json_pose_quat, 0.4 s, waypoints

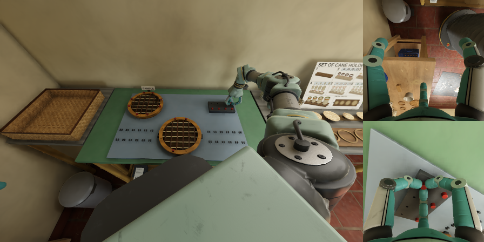R 448 -654 31, 0 0 -100, -85 53 0, 9, tips 0 -12 133, 11 6 134, -12 7 133. L 358 401 317, 0 0 -100, 0 -100 0, 142, tips 0 82 147, 71 -41 147, -71 -41 147. Base. Head -30 53. Camera 89 -38 644, 52 -31 -80, -51 -86 0
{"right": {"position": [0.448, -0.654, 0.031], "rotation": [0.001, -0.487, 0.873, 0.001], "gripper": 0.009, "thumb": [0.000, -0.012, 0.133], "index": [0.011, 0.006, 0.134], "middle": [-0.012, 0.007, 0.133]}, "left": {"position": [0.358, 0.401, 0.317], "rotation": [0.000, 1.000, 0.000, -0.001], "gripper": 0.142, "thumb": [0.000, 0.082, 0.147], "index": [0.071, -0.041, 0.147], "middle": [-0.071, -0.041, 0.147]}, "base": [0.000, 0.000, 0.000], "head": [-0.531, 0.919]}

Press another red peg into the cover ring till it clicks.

{"right": {"position": [0.452, -0.614, 0.070], "gripper": 0.000, "thumb": [0.000, 0.002, 0.122], "index": [-0.009, -0.005, 0.114], "middle": [0.008, -0.005, 0.114]}, "left": {"position": [0.359, 0.400, 0.317], "rotation": [0.000, 1.000, 0.000, 0.000]}, "base": [0.000, 0.000, 0.001]}
